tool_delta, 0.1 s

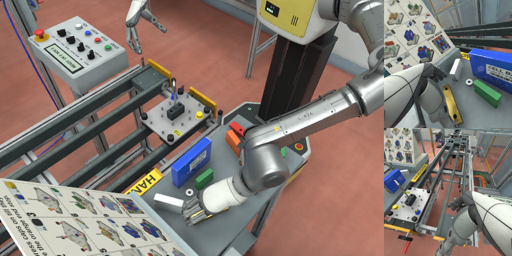R -145 642 925, 49 85 -19, -74 29 -60, 104, tips 9 -10 133, 25 112 135, 7 113 135, -11 113 131. L 46 767 355, -8 98 17, 91 0 41, 104, tips 8 17 129, 25 -119 131, 6 -120 131, -11 -120 127. Base. Camera 815, 0 78 63, 100 0 0

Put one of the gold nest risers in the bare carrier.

R500500500 L497499517502500500500t500500500i500500500m500500500r500500500 B500500500
